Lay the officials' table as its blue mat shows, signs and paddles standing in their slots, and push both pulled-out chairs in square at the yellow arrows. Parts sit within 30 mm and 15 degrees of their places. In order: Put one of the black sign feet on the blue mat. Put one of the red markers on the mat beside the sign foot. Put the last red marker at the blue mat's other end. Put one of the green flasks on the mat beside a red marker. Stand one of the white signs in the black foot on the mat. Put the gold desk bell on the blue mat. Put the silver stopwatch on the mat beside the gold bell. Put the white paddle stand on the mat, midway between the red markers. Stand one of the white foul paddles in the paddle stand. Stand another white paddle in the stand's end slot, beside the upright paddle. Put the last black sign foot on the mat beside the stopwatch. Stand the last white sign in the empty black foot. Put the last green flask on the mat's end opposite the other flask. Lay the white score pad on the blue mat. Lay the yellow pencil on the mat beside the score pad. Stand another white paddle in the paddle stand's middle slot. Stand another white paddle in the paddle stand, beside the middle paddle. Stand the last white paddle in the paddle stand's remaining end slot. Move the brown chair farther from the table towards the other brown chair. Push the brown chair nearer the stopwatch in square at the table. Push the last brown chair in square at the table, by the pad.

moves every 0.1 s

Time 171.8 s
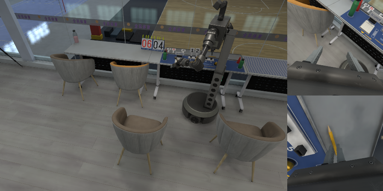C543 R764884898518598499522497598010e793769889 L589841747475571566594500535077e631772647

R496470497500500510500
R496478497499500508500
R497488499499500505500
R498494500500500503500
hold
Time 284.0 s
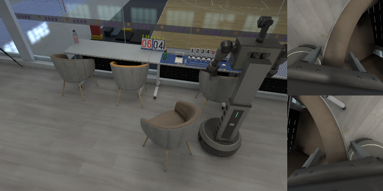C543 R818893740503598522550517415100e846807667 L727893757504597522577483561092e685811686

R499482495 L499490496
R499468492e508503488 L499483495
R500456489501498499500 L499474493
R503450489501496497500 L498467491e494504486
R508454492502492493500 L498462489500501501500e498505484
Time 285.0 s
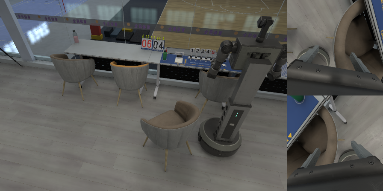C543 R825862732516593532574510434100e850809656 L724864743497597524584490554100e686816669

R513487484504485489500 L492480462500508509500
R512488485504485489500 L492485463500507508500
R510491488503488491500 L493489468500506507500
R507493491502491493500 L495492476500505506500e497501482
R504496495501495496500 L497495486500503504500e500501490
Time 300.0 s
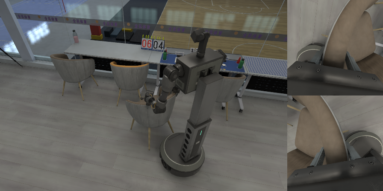C543 R583889660490598514594514470063e658811641 L504888613493599515517487598062e528816534

L501490502 B546496429
B548496425
L502491505 B550496422
R505496501 B550495420
B550495420
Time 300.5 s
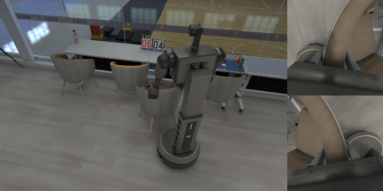C543 R606889691495598517580514442063e671811649 L516889671498599516547486587062e516816583

B550495421
B547496426
B544496431
B541497436
B537497445
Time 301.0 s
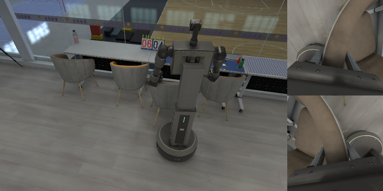C543 R634889711500599517561514422063e685811652 L542889715502599516569487571062e518816632

R502495496500500500500 B532498452
R502495497 L501490499 B526498462
B521499471
B514499481
B507499491
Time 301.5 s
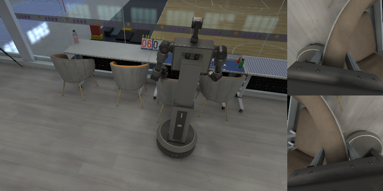C543 R648888718502599517551514415063e692811653 L557888733504599516577487562062e524816657

L499490497
R501496497
hold
hold
R501499498 L500493498500500500500 B501500500
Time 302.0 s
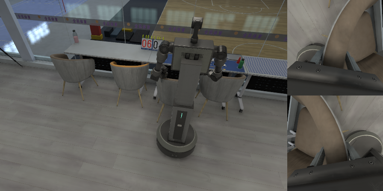C543 R648889717502599517551514415063e692811653 L557889733504599516577487562062e524815658

B508500501
L501494498 B522500502
B537500505
B549501510
B557501511
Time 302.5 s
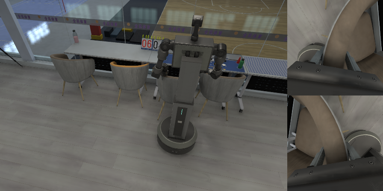C543 R652888732502599517550513414063e695811665 L562888748504599516578487561062e528815672

B560502511
B557502510
B548502507
B537502504
B522502503
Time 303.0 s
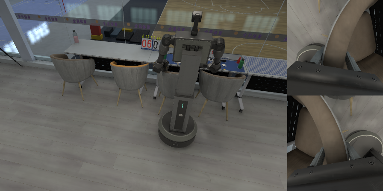C543 R655889759501599517552514416063e700811693 L564889774504599516576486563062e532815697

hold
hold
hold
hold
hold
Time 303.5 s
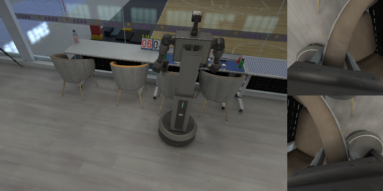C543 R655889759501598517552514416063e701811696 L564889774504599517576486563062e532815698

hold
hold
R499503505501501500500 L499498507501501500500 B500500500
R498508513502502500500 L499503518503502500500
R497514523504502500500 L498508530504502499500
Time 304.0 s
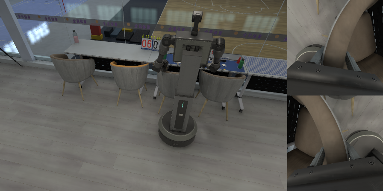C543 R654891761502598519551516415062e699810698 L564891777504598519577485562062e531815702

R498516528504502499500 L499510534503502499500
R500507527 L500504532501502499500
R502505519501501500500 L502502522
R504505516 L504502517501500500500
R504504516 L504502516
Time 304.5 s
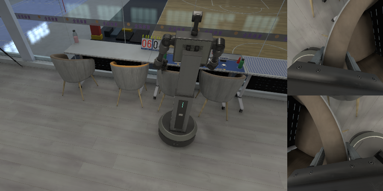C543 R654894771502598522549518415063e695808706 L563893789505598521578483560062e533813713

R504505514 L504502513
R503505510 L503502509
hold
hold
hold
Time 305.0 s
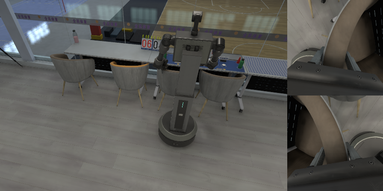C543 R654894774502598522549518415063e694807708 L564893792505598521578483560062e534813716

R502505502501500500537 L502506501500500499537
R502503501 L502504501
R502500501 L501501499
R500491498 L500493497
R499475493e510502492 L499481493
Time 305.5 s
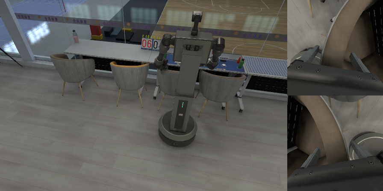C543 R655893775502597522549518415100e695807707 L565893793506598521578482560099e534813715

R498460489e509504487 L498468491
R497448488e501508481 L498456490
R497445486e484513474 L499449491
R496448478e465518465 L499445494
R496456470e448519456 L498446496
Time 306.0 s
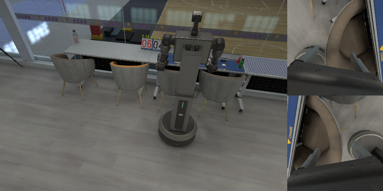C543 R653868766502597523549519415100e692812696 L564870789507597522578481559099e542816707

R497470466e448515455 L498456497
R498483469e461508463 L499469497
R498493479e479504477 L500482498
R499497490499500499500e491501489 L500492500
Re497500497 L500498500
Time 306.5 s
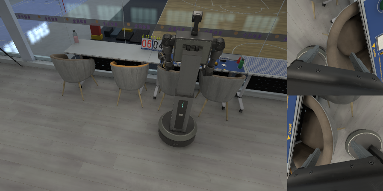C543 R652861756502597523549519415100e676817681 L563858788506597522578482560099e567815709

hold
hold
hold
hold
hold
hold
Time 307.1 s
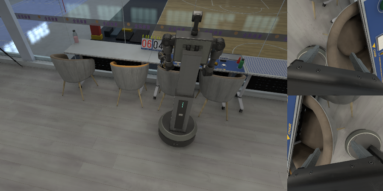C543 R652861756502597522549518415100e676817681 L563858788506597521578482560099e567815709

hold
hold
R500500500
hold
hold
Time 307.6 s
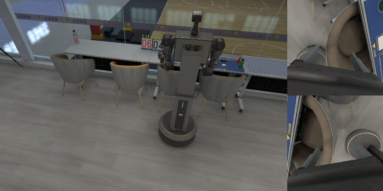C543 R652861756502597522549518415100e676817681 L563858788506597521578482560099e567815709

hold
hold
hold
hold
hold
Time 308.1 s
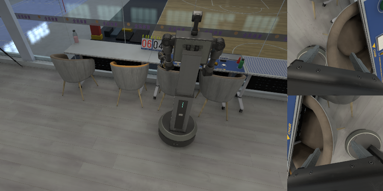C543 R652861756502597522549518415100e676817681 L563858788506598521578482560099e567815709

done
